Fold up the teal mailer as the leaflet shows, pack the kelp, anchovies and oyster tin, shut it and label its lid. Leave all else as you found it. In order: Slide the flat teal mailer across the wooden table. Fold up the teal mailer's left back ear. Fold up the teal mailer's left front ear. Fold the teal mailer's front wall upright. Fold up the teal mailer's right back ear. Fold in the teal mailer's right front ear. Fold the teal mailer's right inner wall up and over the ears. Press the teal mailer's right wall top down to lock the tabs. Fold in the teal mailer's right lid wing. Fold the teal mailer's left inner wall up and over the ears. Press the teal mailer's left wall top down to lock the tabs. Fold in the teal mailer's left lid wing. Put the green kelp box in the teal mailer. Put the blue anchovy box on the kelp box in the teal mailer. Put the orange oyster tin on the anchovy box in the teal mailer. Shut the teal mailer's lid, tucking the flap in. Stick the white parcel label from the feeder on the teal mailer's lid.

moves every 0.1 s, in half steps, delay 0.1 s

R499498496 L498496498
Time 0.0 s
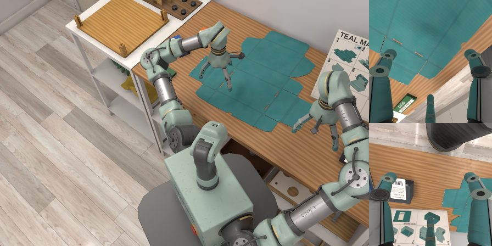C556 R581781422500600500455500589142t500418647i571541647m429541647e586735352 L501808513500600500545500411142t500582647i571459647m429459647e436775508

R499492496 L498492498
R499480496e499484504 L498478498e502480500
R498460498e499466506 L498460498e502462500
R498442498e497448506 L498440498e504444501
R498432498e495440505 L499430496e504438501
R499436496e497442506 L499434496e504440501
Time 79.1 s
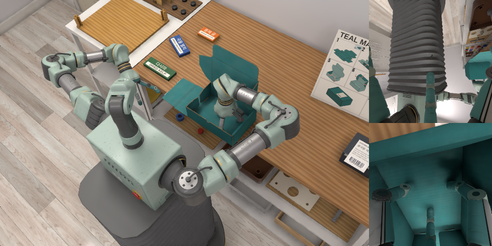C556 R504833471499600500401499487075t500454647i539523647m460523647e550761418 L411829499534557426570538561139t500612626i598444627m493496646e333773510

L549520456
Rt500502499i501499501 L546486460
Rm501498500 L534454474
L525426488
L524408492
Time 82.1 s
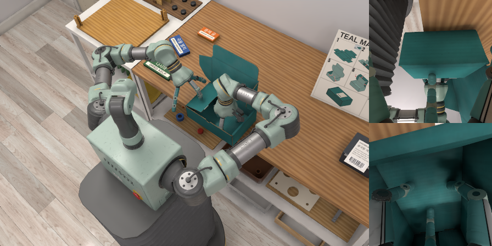C556 R504833471499600500401499487075t500455647i539523646m461522647e550761418 L477815490551574456531532590142t500612627i598444627m486497648e380786530

Ri502501502 L512516488522474533500m506497498
L512514490522476535500m511498497
Rt500497500 L510512492521478537500
L509512494521480539500
L509512498521484539500
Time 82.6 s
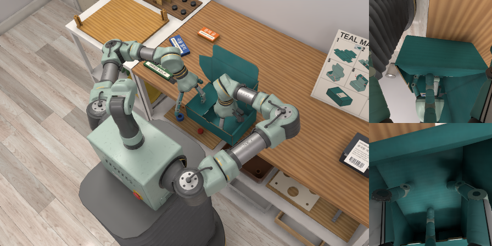C556 R504833471499600500401499487075t500455646i540523646m461523647e550761418 L478819489539589476509522597141t500612627i598444627m492493646e392780532

L508516500523488539500
Rm501500501 L507518503523494539500
Rt500498501 L507524507521502537500
L506534513518510532500
L501540518515516525500
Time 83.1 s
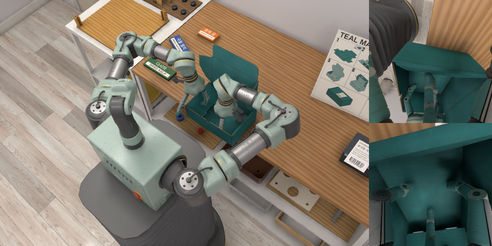C556 R504833471499600500401499487075t500454646i540523646m461523647e550761418 L479822490516598491500509600140t500612627i598444627m495492645e409771531

Rt500498501 L497540524512522521500
L490534529511524516500
L486526532510526514500
Rt500498500 L486518528508522512500
L490510520505516507500
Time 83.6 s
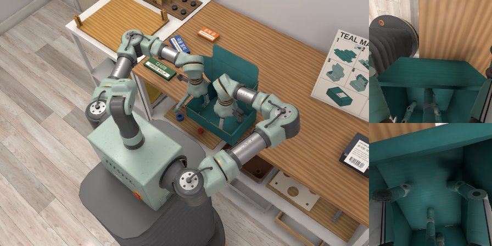C556 R504833471499600501401499487075t500454647i539523646m461523647e550760418 L478829495503600498514501599142t500612627i598444627m492488646e415769530

L491510513503508505500
hold
R501526496498502498500t500499500
Rm502499500
hold
Ri503500502
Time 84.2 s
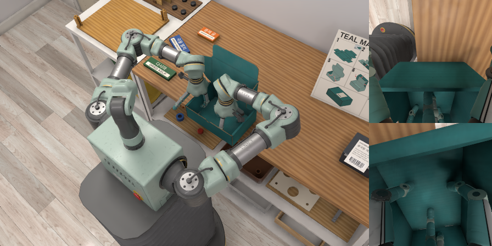C556 R505833470499600500401499487076t500454646i539523646m460523647e550761418 L477829496501600500519500598142t500612627i598444627m488484648e415767530

Lt500483513i493504507m495504498
Rm502498501 Lt500476517i485509513m494505498
Rt500500501i504500503 Lt500479514i485509513m496505499
Lt500476512i484509511m496503499
Rm502498501 Lt500475510i483509510
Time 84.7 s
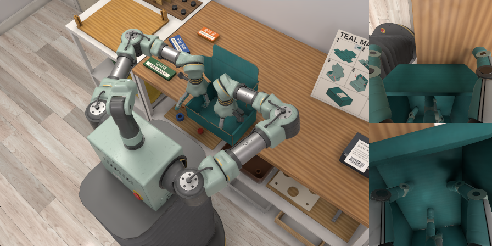C556 R504833471499600500401499487076t500453647i539522646m460523646e550760419 L476830497500600500519500598127t500591642i586451638m480484647e415767530

Lt500474508i483510509m506507501
Rt500501500 Lt500474505i483510507m506507501
Lt500474503i482510506
Ri504501502 Lt500480500i482510504
Lt500485498i482510503
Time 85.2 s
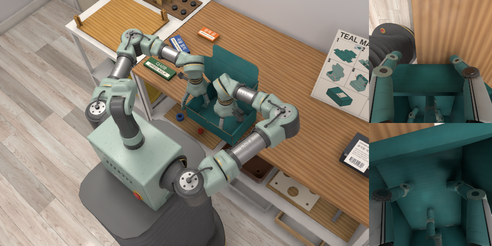C556 R504833471499600500401499488076t500454647i539522647m460523647e550760419 L476830497500600500519500598081t500550654i561465650m479486649e415767530

Rt500502500 Lt500489497i482511501
Ri504501501 Lt500488496i482511500m505505499
Lt500489495i483510499
Lt500491496i487507498
Lt500489494i491505498
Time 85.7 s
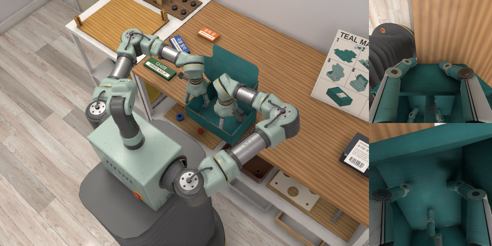C556 R504833471499600500401499488076t500454647i539523647m461523647e550760419 L477830497500600500519500598045t500529650i534481653m479487650e415767530

Lt500494498i481511495m507506497
Lt500496499
Rt500502500 Lt500498499i486508496
Rm502497501 Li487505497m507506497
Li487504497
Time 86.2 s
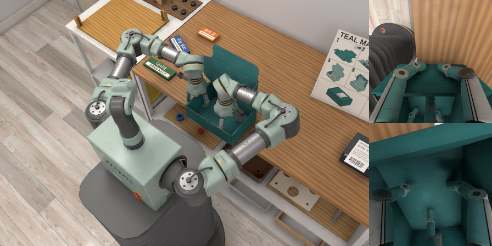C556 R504833471499600500401499488076t500454647i540523646m461523647e550760419 L476830497500600500519500598032t500526648i519492650m478486650e415767530

Rt500503500i503501502 Li487504497m507505497
Rt500503499 Li486504496m507505497
Lt500493498i485504493m513508494
Rm501497500 Lt500483493i473510484m526516486
Rt500499500 Lt500475487i463515471m537523474
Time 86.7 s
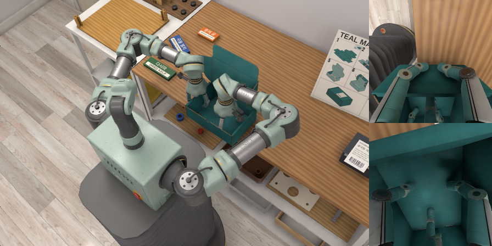C556 R504833471499600500401499487074t500456646i540522646m461523646e550761419 L476830497500600500519500598028t500525647i516496650m478486649e415767530

Lt500473485i462514470m540525469
Rt500498501i502502502m501498501 Lt500477487i468506477m539525469
R503524493t500498501 Li473503482m531520475
Ri502503502 Li472504481m526516480
Rt500498501m500499501
